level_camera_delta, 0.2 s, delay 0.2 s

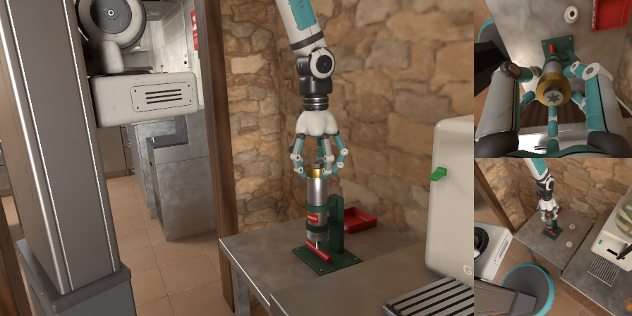R 181 248 800, -1 100 0, 74 0 -67, 67, tips 0 -42 146, 40 -13 147, 24 34 147, -24 34 146, -40 -13 147. Base. Camera 1224, -2 25 97, 100 8 0

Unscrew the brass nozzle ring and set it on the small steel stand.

R500500499499596499499t500500500i499500500m500500500r500499500l500500500 B500500500
